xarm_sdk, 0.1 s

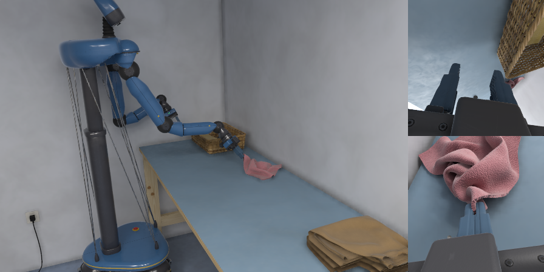R 651 -430 79, 42 -55 -72, -86 -49 -13, 3. L 444 112 170, 30 -50 -81, 88 -19 44, 45. Base. Camera -343 -2194 788, 38 88 -28, 91 -41 -5
right.set_servo_cartesian([651.1, -429.7, 78.8, -169.9, -42.7, -67.1])
right.set_gripper_position(25)
left.set_servo_cartesian([444.5, 111.9, 169.9, 151.6, 22.9, 66.2])
left.set_gripper_position(403)
base.move(0.0, 0.0, 0.0)

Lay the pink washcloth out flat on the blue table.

right.set_servo_cartesian([646.7, -428.6, 98.4, -169.1, -42.3, -64.2])
right.set_gripper_position(0)
left.set_servo_cartesian([444.7, 112.1, 169.7, 151.6, 22.9, 66.2])
base.move(0.1, 0.1, 0.0)
